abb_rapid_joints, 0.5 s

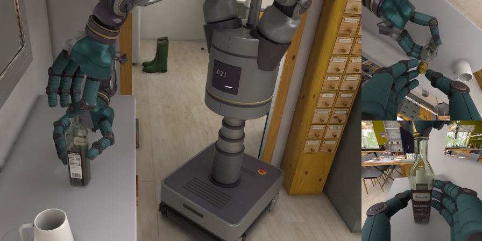R joints 23 76 18 81 122 40 -97, 998 -29 968, 80 56 -21, 57 -82 0, 56, tips 0 -42 231, 37 41 234, 0 42 235, -37 42 235. L joints -10 70 -6 35 4 61 -98, 1017 -25 1145, 25 -34 -91, 24 93 -29, 19, tips 0 25 231, 37 -22 234, 0 -22 234, -37 -22 234. Torso joints 228. Camera 1553 772 1649, -70 -51 -51, -62 78 7
T_ROB_R: MoveAbsJ [23.0,76.2,17.7,80.8,121.9,39.8,-97.2], vmax, fine, tool0;
T_ROB_R: g_MoveTo 55.8;
T_ROB_R: Set_thumb [0.0,-42.5,231.5];
T_ROB_R: Set_index [36.8,41.4,234.5];
T_ROB_R: Set_middle [0.0,41.6,234.5];
T_ROB_R: Set_ring [-36.8,41.6,234.6];
T_ROB_L: MoveAbsJ [-9.7,70.0,-5.5,34.6,4.4,60.9,-97.6], vmax, fine, tool0;
T_ROB_L: g_MoveTo 18.8;
T_ROB_L: Set_thumb [0.0,24.9,230.9];
T_ROB_L: Set_index [36.8,-21.8,233.9];
T_ROB_L: Set_middle [0.0,-22.2,234.5];
T_ROB_L: Set_ring [-36.8,-21.8,233.9];
Set_torso [228.3];

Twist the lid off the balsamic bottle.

T_ROB_R: MoveAbsJ [23.0,76.3,17.7,80.7,121.8,39.8,-97.1], vmax, fine, tool0;
T_ROB_R: g_MoveTo 41.3;
T_ROB_R: Set_thumb [0.0,-22.6,226.1];
T_ROB_R: Set_index [36.9,30.8,232.1];
T_ROB_R: Set_middle [0.0,31.0,232.1];
T_ROB_R: Set_ring [-36.9,30.2,232.0];
T_ROB_L: MoveAbsJ [-12.0,66.3,-8.4,43.1,4.2,53.9,-88.5], vmax, fine, tool0;
T_ROB_L: g_MoveTo 1.6;
T_ROB_L: Set_thumb [0.0,15.7,227.5];
T_ROB_L: Set_index [36.9,-17.6,232.7];
T_ROB_L: Set_middle [0.0,-14.8,232.2];
T_ROB_L: Set_ring [-36.9,-17.4,232.2];
